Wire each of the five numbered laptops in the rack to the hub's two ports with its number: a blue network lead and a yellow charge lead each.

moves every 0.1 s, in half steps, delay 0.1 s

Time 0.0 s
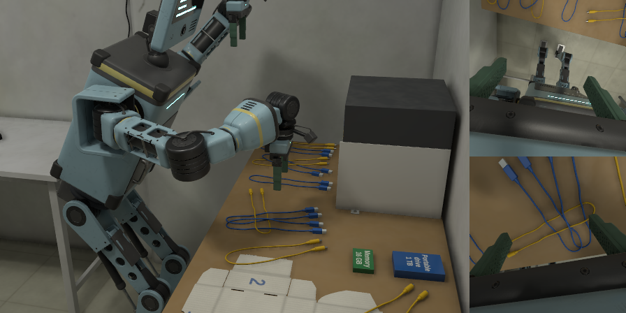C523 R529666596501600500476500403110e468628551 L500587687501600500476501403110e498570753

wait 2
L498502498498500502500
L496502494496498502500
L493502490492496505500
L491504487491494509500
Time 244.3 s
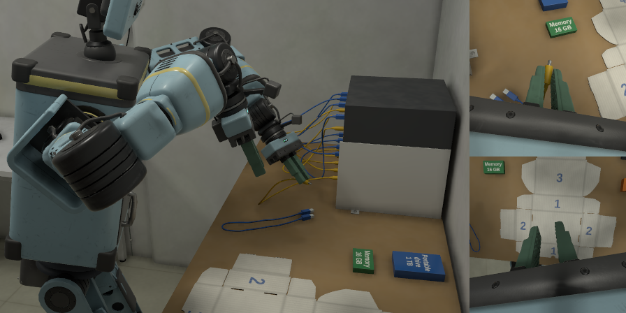C523 R509607484540592501504499400022e451575418 L544650582557570457441498419011e480583666

L529414572500470500500
L529414572500468500500e464450523
L529416574500468500500e465454519
L532418578500470500500e465462519
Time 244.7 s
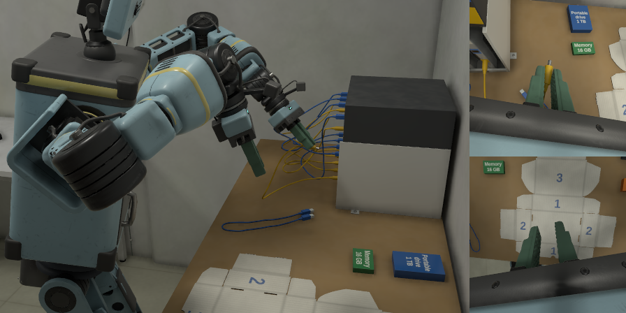C523 R509607484540592501504499400022e451575418 L550634595565570469459498409011e472573672

L532430584500474500500e465472520
L534442590500478500500e466480522
L537462600500484500500
R500500500 L539478601500492500500
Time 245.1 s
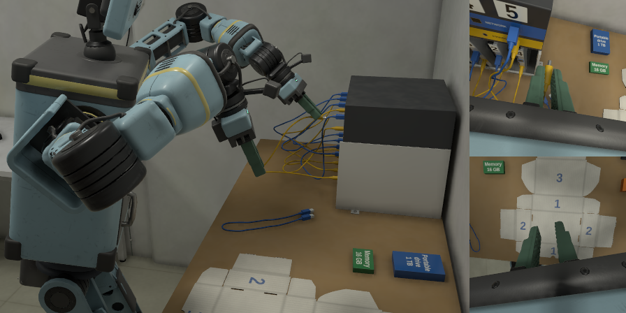C523 R509607484540592501504499400022e451575418 L558622617569570480475497403011e464569677

L539494599
L541506593502498500500e485518519
L539526571e503524508
L539552541e518540501
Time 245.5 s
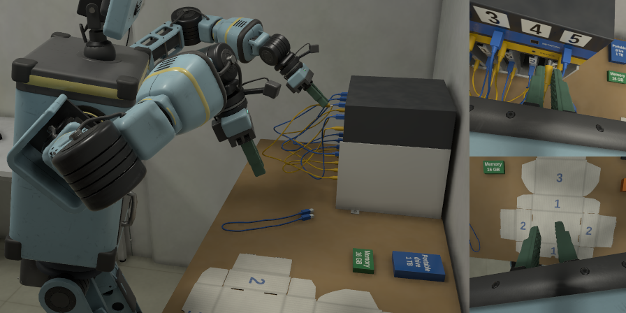C523 R509607484540592501504499400022e451575418 L565623634569570481476498403011e462574681

L535570516500500500500
L530566502
L520546497
L508522495
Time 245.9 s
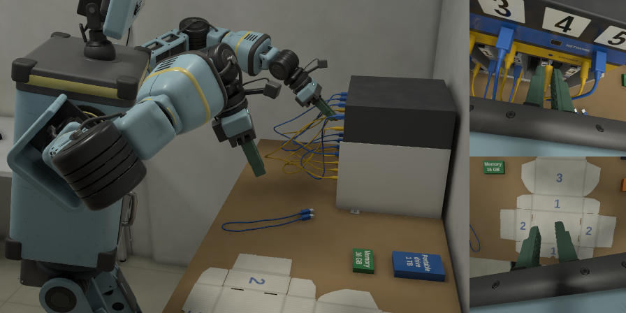C523 R509607484540592501504499400022e451575418 L572636636569570481476498403011e467581679

hold
hold
hold
hold
L502498500
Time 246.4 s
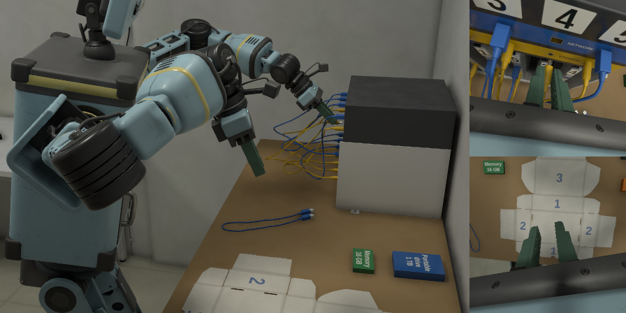C523 R509607484540592501504499400022e451575418 L572637635569570481476498403011e467582679

L506496500
L510496499
L510500497
L512500495
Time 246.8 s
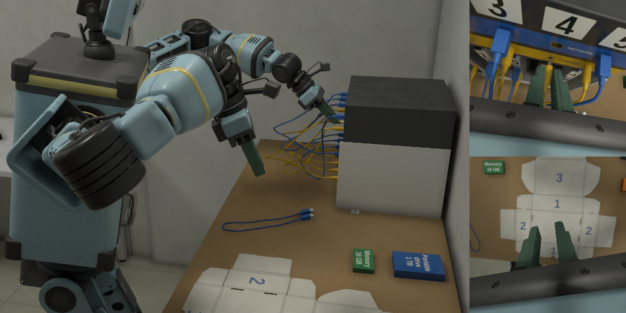C523 R509607484540592501504499400022e451575418 L574636635569570481476498403011e468582678

L516500495
L520500495
L526500494
L528502494
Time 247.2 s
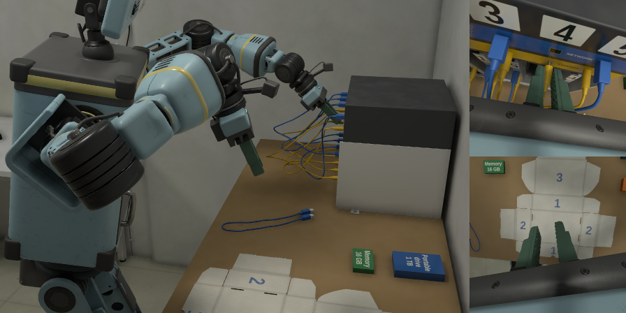C523 R508607484540592501505499400022e451575418 L576636635568571481476498403011e471582676

L528502494500498498500
hold
hold
L508500497
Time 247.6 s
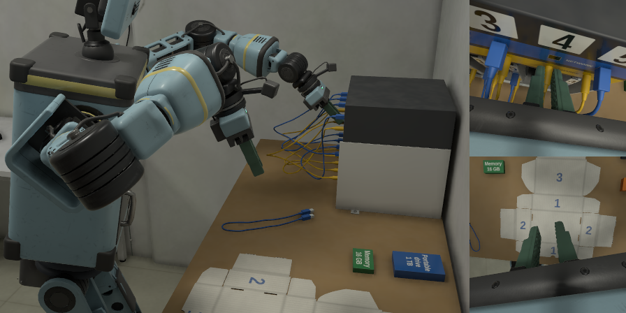C523 R508607484540592501504499400022e451575418 L577636634568571482477498403011e472582675

L502498500
L500498500
hold
hold
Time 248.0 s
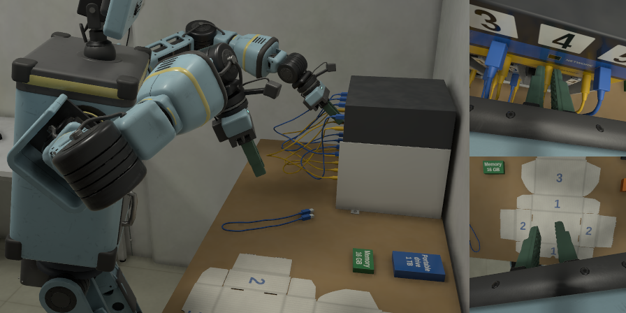C523 R509607484540592501504499400022e451575418 L577637634568571482477498403011e471582676

L502498498500500498511
hold
hold
L498502502
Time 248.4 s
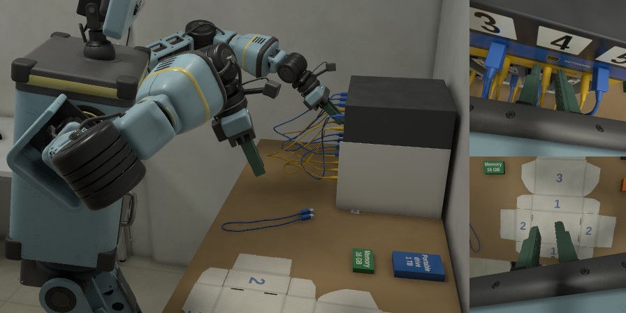C523 R509607484540592501504499400022e451575418 L577636634569570482477498403022e471582676

L494500504
L476484508
L459466511e464478527
L453446513500502500500e456472529
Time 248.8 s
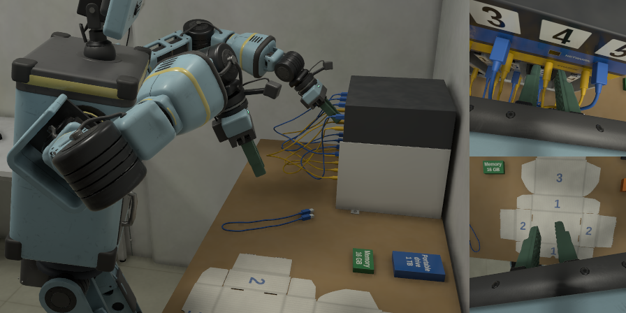C523 R509607484540592501504499400022e451575418 L572633636569570482477498403022e467580679

L457436509
L468444496500502498500
L476458478
L479478457
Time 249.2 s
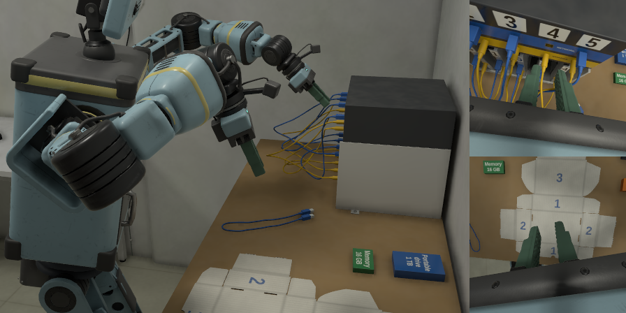C523 R509607484540592501504499400022e451575418 L565621635570569481475499403022e460576683

L478492437
L472500418e515478481
L465502406500498500500e524478472
L463516404500494498500e530482468
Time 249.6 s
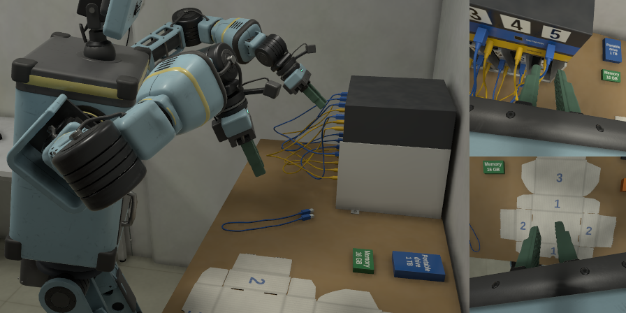C523 R509607484540592501504499400022e451575418 L557621616570569482476499403022e463572679

L464534410500490498500
L469562430500484498500
L477580452500478496500
L482596473500472496500e550542464
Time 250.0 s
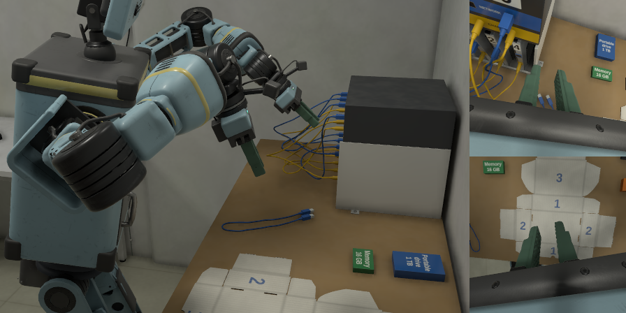C523 R509607484540592501504499400022e451576418 L552632603573568490487499401022e473574671

L485602489500470496500e547550463
L488606495500470496500e545558463
L486608497500470496500e545566457
L486606497500470496500e543570453
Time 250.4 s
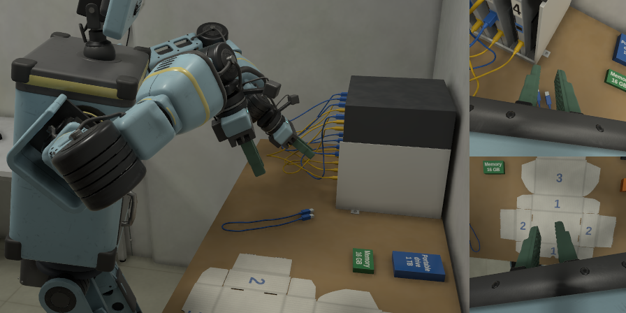C523 R509607484540592501504499400022e451575418 L549655601574566506509499400022e483586663

L488604497500470494500e539574449
L486604497500470494500e532578448
L486600497500470496500e526576446
L488586497500476498500e517566453
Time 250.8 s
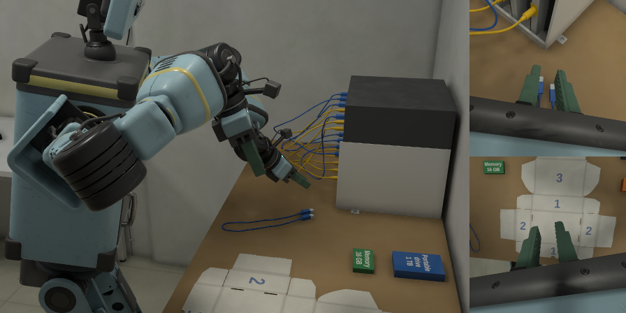C523 R509607484540592501504499400022e451575418 L546677601573564523531498405022e490602652

L490564497500482498500e510552465
L496532498500490498500
hold
hold
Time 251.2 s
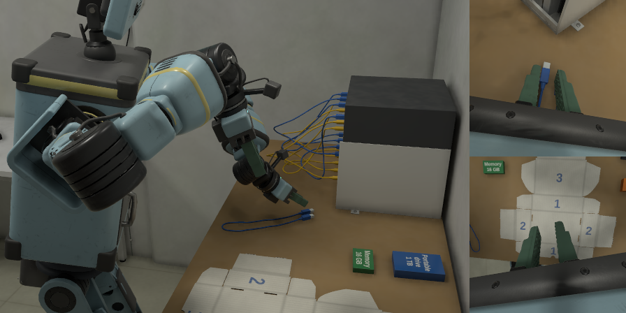C523 R509607484540592501504499400022e451575418 L545686600572563529540498408022e491609647

L498500500
hold
hold
L506518504
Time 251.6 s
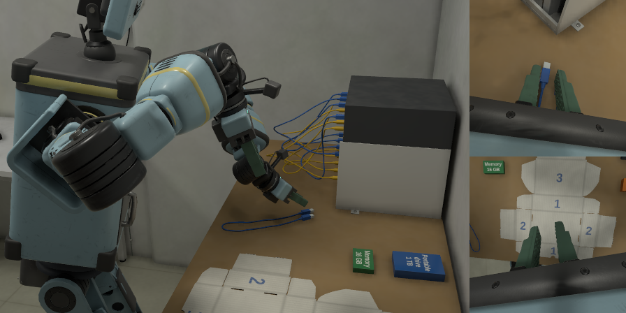C523 R509607484540592501504499400022e451575418 L545686600572564529539498408022e491609647

L513536507500502500500
L510542505
L508536501
L504520500
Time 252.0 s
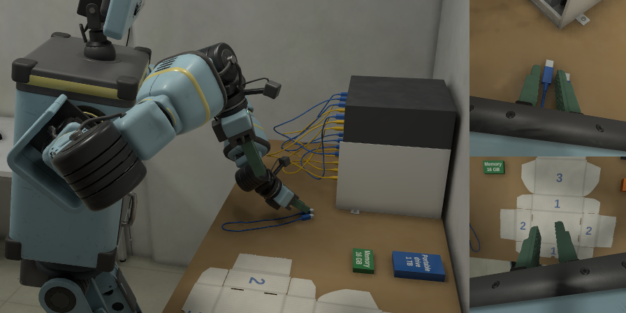C523 R509607484540592501504499400022e451575418 L547694601572564529539498408022e491615646

L500508500
Le502494498
hold
hold
